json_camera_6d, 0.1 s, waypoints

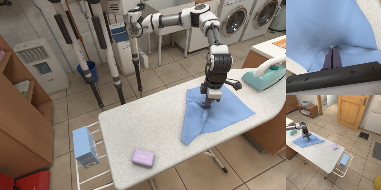R 300 40 695, 10 69 71, -15 72 -68, 2. Camera 1469, -9 -70 -71
{"arm": {"position": [0.300, 0.040, 0.695], "rotation": [0.984, 0.037, -0.177, -0.149, 0.720, -0.678], "gripper": 0.002}}

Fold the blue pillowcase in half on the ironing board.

{"arm": {"position": [0.352, 0.018, 0.716], "rotation": [0.981, -0.188, 0.038, 0.161, 0.697, -0.699], "gripper": 0.005}}
